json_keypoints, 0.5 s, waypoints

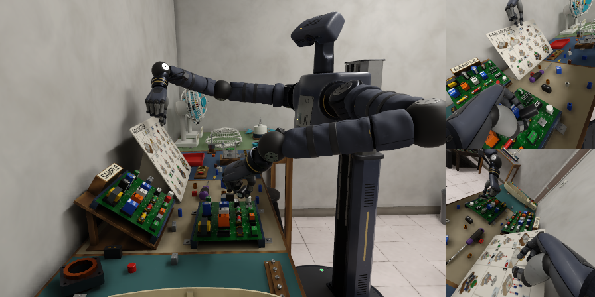R 646 -101 262, 0 0 -100, 17 98 0, 8, tips 15 31 124, 15 63 126, 7 44 74, -10 40 66, -21 39 59. L 423 257 91, -12 -37 -92, -79 60 -13, 10, tips 15 -29 124, 15 -64 125, 6 -45 62, -10 -42 56, -22 -41 51. Base. Camera 594 1065 401, -15 -97 -21, -99 16 -3
{"right": {"points": [646.6, -101.4, 382.5, 643.7, -115.1, 262.5, 648.6, -87.8, 262.5], "thumb": [15.4, 30.6, 124.0], "index": [15.2, 62.8, 125.6], "middle": [6.6, 43.9, 73.8], "ring": [-9.7, 40.2, 65.8], "little": [-21.2, 39.3, 59.4]}, "left": {"points": [437.6, 300.7, 201.5, 410.7, 266.0, 88.8, 434.6, 247.7, 92.8], "thumb": [14.6, -29.2, 124.4], "index": [15.1, -63.6, 125.5], "middle": [6.2, -45.4, 62.4], "ring": [-10.2, -41.8, 56.2], "little": [-21.7, -41.3, 50.8]}, "base": [0.0, 0.0, 0.000]}

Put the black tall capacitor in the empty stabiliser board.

{"right": {"points": [646.2, -101.5, 382.5, 643.4, -115.1, 262.5, 648.2, -87.8, 262.5], "thumb": [15.2, 30.6, 123.9], "index": [15.1, 62.6, 125.5], "middle": [6.5, 43.7, 74.4], "ring": [-9.8, 40.2, 66.3], "little": [-21.1, 39.3, 59.8]}, "left": {"points": [411.7, 346.0, 208.4, 429.3, 364.1, 90.7, 444.7, 351.5, 92.8], "thumb": [16.5, -41.6, 121.0], "index": [17.1, -52.2, 122.0], "middle": [6.2, -45.4, 62.3], "ring": [-10.1, -41.6, 56.2], "little": [-21.2, -41.1, 51.0]}}
